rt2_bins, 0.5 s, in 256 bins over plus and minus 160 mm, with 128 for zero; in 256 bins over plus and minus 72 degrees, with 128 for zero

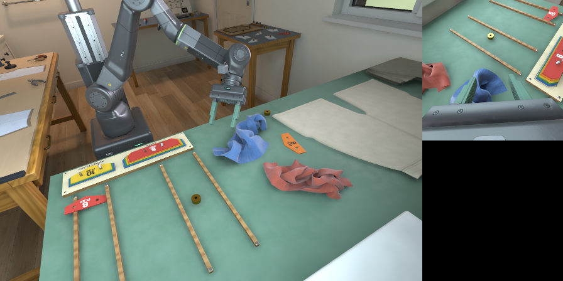R 508 326 895, 48 -53 -70, -73 -68 1, 63. Base. Camera 1059 56 1302, -73 30 -61, 43 90 -8

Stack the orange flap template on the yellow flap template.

0 167 218 125 126 126 161 109 128 128 128
